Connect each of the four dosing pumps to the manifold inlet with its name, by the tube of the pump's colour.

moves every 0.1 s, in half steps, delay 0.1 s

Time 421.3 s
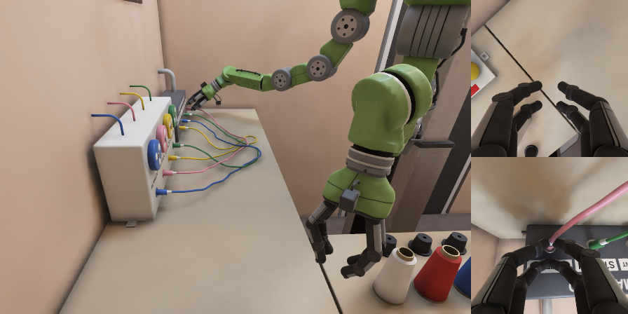C528 R446602583420560489514500401002t519494645i518512646m482505645r482495645e557558547 L545585322485597479421501562024t518520646i518480647m482480647r482520646e596557391

R464498498
R464498495
hold
R465496496
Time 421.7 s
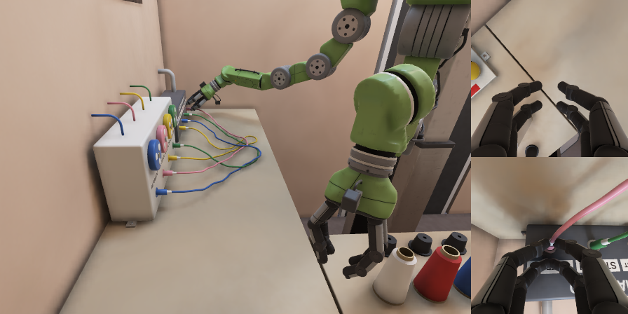C528 R445602584421560488515500401002t519495645i518513646m482505645r482495645e556557547 L546584322484597479421501562024t518520646i518480647m482480647r482520646e596557391

R473496498
R485496498
R494496499
R501496498
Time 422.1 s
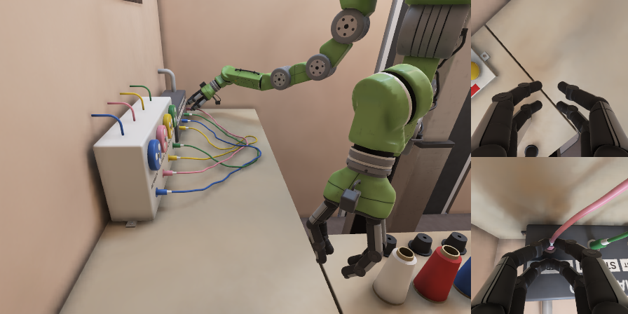C528 R445602584421560488515500401002t519495645i518513646m482505645r482495645e556558547 L546585322485597479421501562024t518520646i518480647m482480647r482520646e596557391

R504496498
R502496497
hold
hold
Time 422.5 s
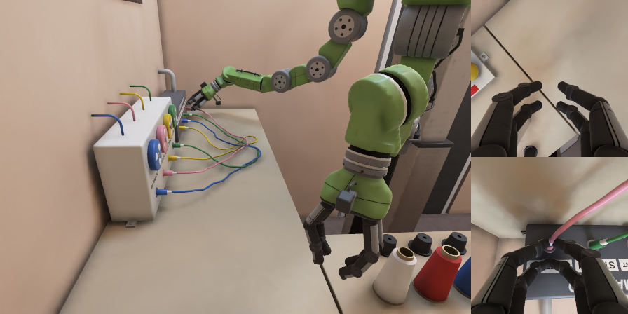C528 R445602583420559489514500401002t519494645i518512646m482505645r482495645e558560546 L545585322485597479421501562024t518520646i518480647m482480647r482520646e596557391

R497500498t500517490i500470483m500476485r500525484
R492502498t500504496i500486493m500492494r500508494
Rt500489500i500504499m500511500r500489500
R496500500t499484501i500511500m500517501r500482501
